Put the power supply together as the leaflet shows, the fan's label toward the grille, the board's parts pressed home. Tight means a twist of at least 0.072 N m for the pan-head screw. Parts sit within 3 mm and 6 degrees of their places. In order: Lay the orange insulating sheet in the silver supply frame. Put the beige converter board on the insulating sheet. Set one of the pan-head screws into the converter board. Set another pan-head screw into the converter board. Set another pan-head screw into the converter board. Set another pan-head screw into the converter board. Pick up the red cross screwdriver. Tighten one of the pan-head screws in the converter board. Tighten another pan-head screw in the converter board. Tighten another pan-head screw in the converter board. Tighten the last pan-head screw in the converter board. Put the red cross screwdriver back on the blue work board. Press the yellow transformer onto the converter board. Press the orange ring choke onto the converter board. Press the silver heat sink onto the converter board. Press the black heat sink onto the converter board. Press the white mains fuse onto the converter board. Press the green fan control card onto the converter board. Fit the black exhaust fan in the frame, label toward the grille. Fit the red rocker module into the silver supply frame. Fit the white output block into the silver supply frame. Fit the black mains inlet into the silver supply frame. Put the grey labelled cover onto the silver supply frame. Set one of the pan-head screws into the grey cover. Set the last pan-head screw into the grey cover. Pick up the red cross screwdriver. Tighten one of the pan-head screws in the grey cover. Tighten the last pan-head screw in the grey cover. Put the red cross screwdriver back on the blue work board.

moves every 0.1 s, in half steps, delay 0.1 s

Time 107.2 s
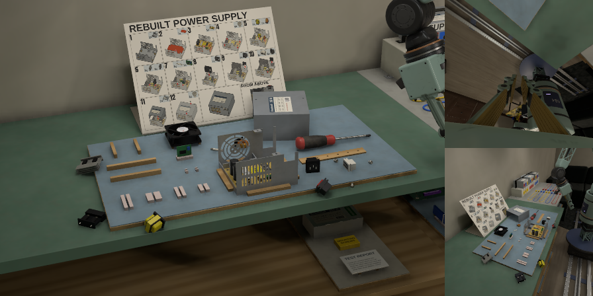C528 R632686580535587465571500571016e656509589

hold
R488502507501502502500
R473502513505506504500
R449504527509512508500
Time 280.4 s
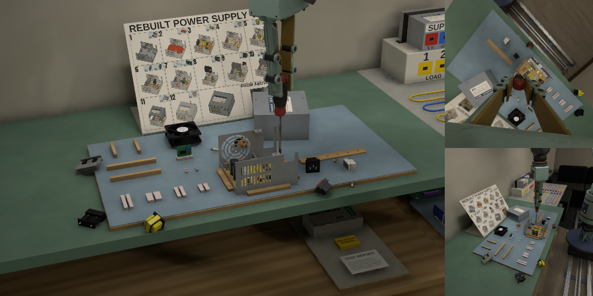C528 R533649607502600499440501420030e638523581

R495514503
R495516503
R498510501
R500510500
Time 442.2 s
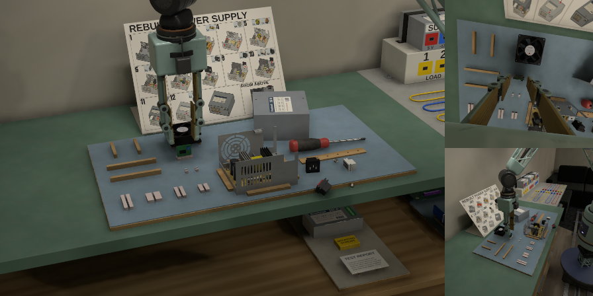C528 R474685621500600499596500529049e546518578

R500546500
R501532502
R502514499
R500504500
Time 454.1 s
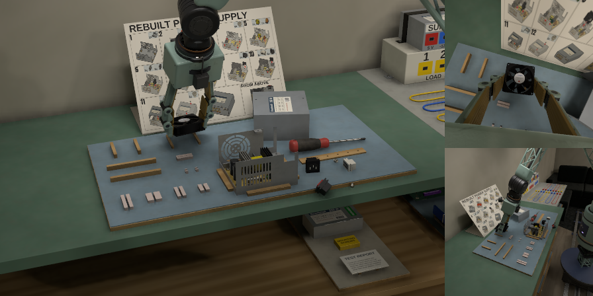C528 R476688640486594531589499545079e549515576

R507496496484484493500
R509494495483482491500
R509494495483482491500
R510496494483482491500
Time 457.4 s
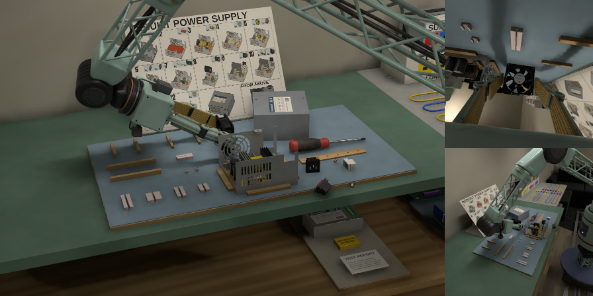C528 R498690631583550524472500596092e506566577

R483488494
R467480491
R457472490499500503500
R465460490498500513500
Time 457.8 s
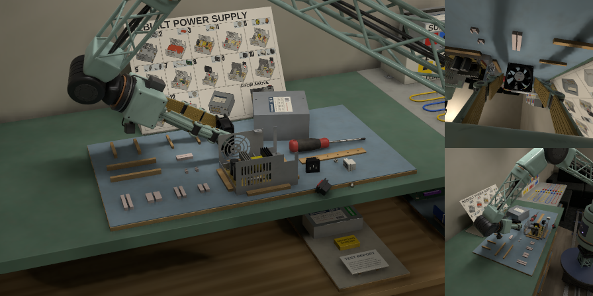C528 R491686629583551524472500596092e505566575

R483450494493500525500
R503450501490500535500
R517462506488500539500
R525466507489502541500
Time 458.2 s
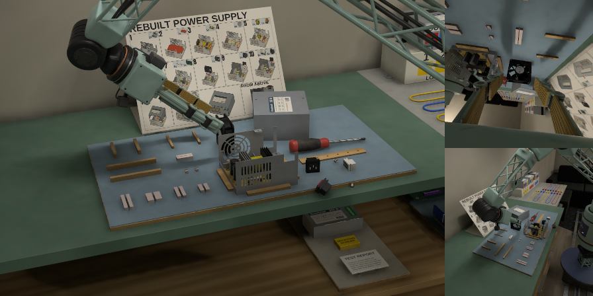C528 R491676629569569521471500596092e518545574

R525472507488502544500
R527474508486502545500
R530480508486502547500
R533486509485500550500
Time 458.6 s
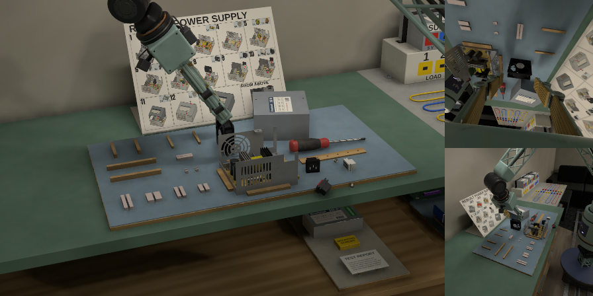C528 R497671630544589513472499596092e540522575

R533492509484500553500
R530506508484500553500
R525512507486500547500
R517514506488502535500
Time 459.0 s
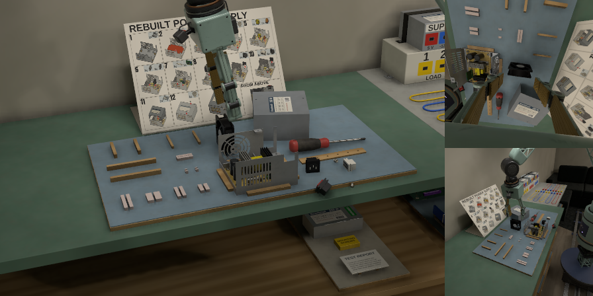C528 R503672632509600504471499596092e564506578

R509510504493502520500
hold
hold
hold
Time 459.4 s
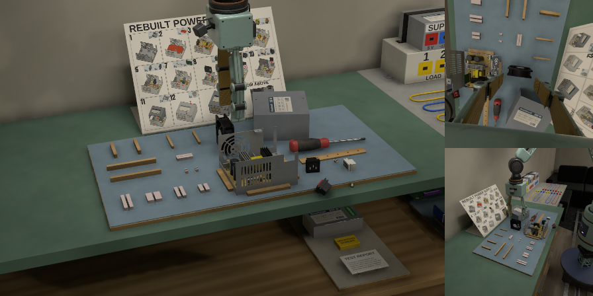C528 R504673633500600501472499596092e568504580

hold
hold
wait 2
R499516503
R499532503498500501500
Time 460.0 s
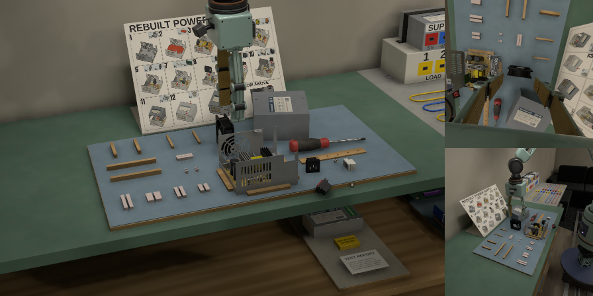C528 R504674633500600501472499596092e567505580

R498542501
R500538500500500500500
R500524500
hold
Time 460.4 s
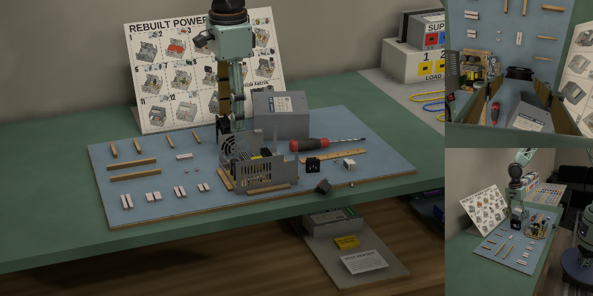C528 R504682633500600500472500596092e564509584

hold
R500498500500500500482
hold
hold
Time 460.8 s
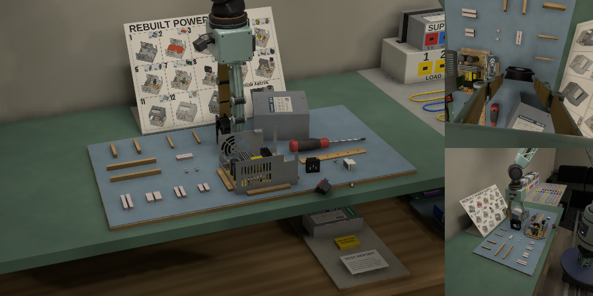C528 R504682633500600500472500596088e564509584

hold
hold
hold
R500500500500500500494
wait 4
R500496500
R499486498500502500500
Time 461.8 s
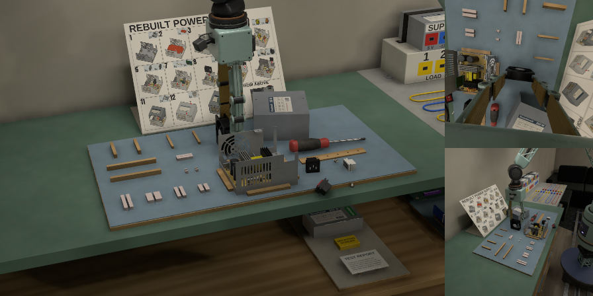C528 R504682633500600500472500596078e564508584

R501458493500510500500
R500430484500520500500
R500412472500536500500
R499414462500550500500
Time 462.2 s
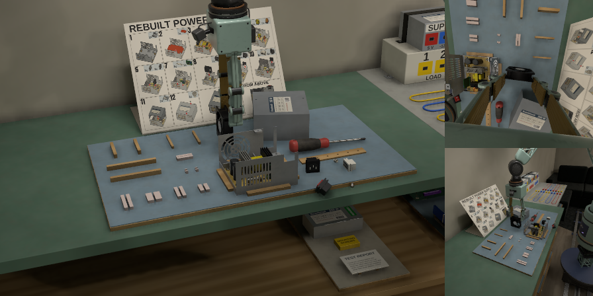C528 R504671630500600500484499599078e571501576

R500428456497556499500
R500446456497558499500
R501464458497560499500
R503474457497560499500
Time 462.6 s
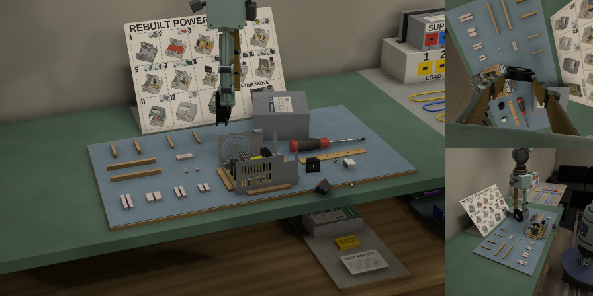C528 R504657621499600501527499596078e577494566

R503484457497558499500
R505492456497558499500
R505500456497560499500
R506506458498560501500
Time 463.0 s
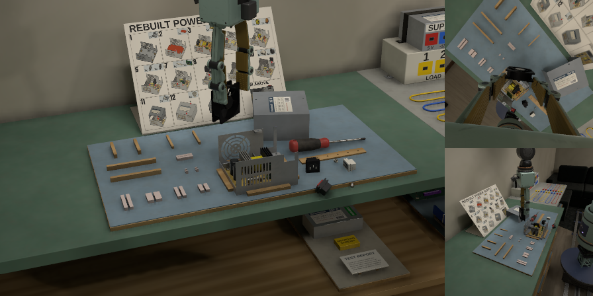C528 R505654612500600501567499574078e580492561

R508516457498558501500
R509526458497556499500
R508548470497546499500
R508568482497534499500
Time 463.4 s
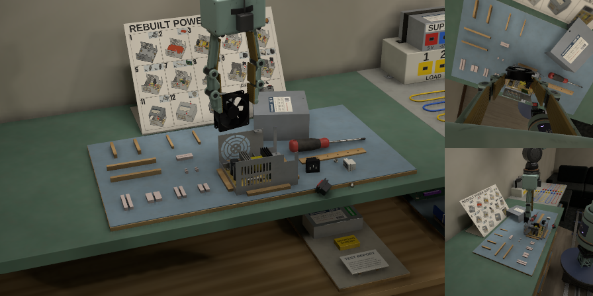C528 R507658602500600500592500539078e578492558

R509570500498518501500
R509556511
R506540510
R502524503
